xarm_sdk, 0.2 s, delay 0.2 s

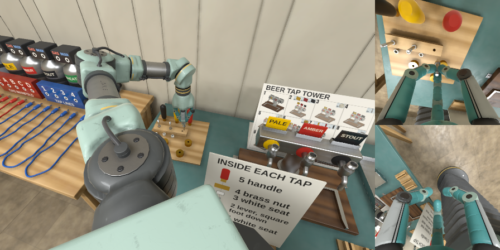R 395 -258 371, 0 0 -100, -99 14 0, 24, tips 0 -20 147, 17 10 147, -17 10 146. L 275 626 122, 0 0 -100, 100 8 0, 4, tips 0 9 146, 9 -5 147, -8 -5 147. Base. Head 67 44. Camera 56 77 667, 28 66 -70, 92 -40 0
right.set_servo_cartesian([395.0, -258.0, 371.1, 179.8, -0.1, -98.3])
right.set_gripper_position(141)
right.move_thumb(0.0, -20.0, 146.9)
right.move_index(17.0, 10.3, 146.5)
right.move_middle(-17.0, 9.6, 146.4)
left.set_servo_cartesian([275.1, 625.9, 122.2, 179.8, 0.1, 94.5])
left.set_gripper_position(21)
left.move_thumb(0.0, 9.2, 146.5)
left.move_index(9.1, -5.4, 146.6)
left.move_middle(-8.2, -4.7, 147.0)
base.move(0.0, 0.0, 0.0)
head.move(66.6, 44.1)

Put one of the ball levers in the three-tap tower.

right.set_servo_cartesian([395.2, -258.2, 370.7, 179.8, -0.1, -98.3])
right.set_gripper_position(139)
right.move_thumb(0.0, -20.2, 146.9)
right.move_index(16.3, 9.9, 146.3)
right.move_middle(-16.9, 9.7, 146.4)
left.set_servo_cartesian([315.4, 540.3, 189.2, 179.8, 0.1, 93.9])
left.set_gripper_position(0)
left.move_thumb(0.0, 1.7, 143.0)
left.move_index(-0.4, 0.1, 140.6)
left.move_middle(2.8, 1.8, 140.5)
head.move(66.5, 44.1)
